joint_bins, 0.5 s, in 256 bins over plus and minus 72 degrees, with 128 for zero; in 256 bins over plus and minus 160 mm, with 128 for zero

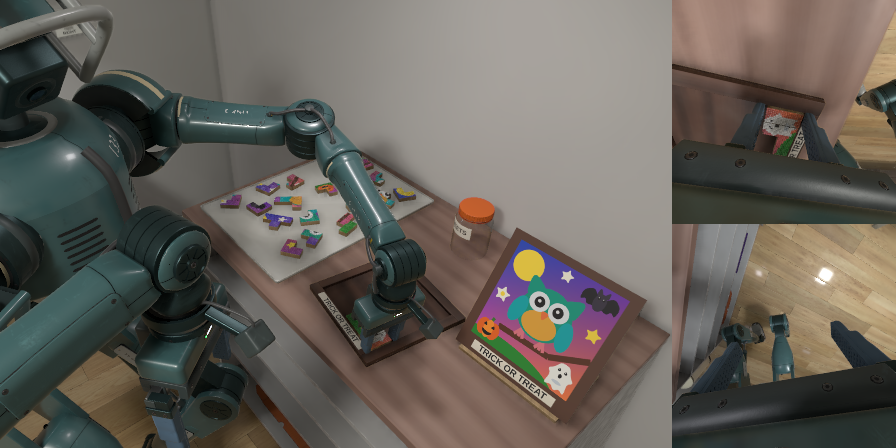R joints 116 58 -94 122 -68 98 -115, 354 -219 251, 0 0 -100, 0 -100 0, 110. L joints 89 13 -108 67 -83 82 4, 523 87 25, -10 12 -99, -76 -65 0, 47. Torso joints 294. Base. Camera 566 -532 756, -15 78 -61, 98 20 1

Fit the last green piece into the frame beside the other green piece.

127 128 128 129 127 127 128 255 134 139 128 142 131 128 143 126 132 128 128 128
